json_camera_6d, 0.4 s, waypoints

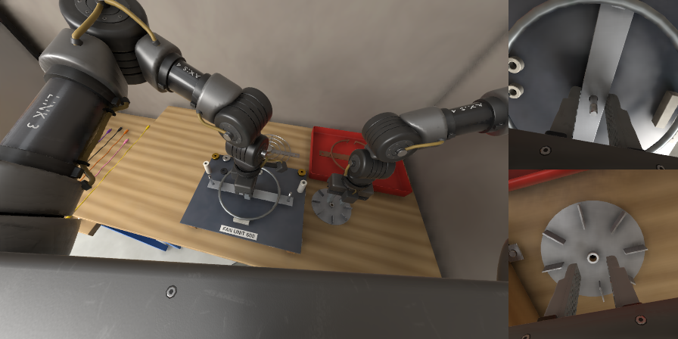R 280 106 580, 0 57 82, 97 19 -14, 32. L -15 67 540, 0 57 82, -24 80 -56, 30. Base. Head 3 55. Camera 582, 0 -57 -82
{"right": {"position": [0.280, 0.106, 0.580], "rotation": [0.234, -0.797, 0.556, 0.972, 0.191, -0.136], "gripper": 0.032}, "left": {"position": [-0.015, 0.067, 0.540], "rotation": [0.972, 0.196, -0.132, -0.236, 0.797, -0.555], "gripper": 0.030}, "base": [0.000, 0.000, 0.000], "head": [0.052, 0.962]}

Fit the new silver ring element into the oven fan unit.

{"right": {"position": [0.280, 0.106, 0.580], "rotation": [0.234, -0.797, 0.556, 0.972, 0.191, -0.136], "gripper": 0.031}, "left": {"position": [-0.015, 0.074, 0.548], "rotation": [0.969, 0.202, -0.141, -0.247, 0.796, -0.552], "gripper": 0.000}, "base": [0.000, 0.000, 0.000], "head": [0.052, 0.961]}
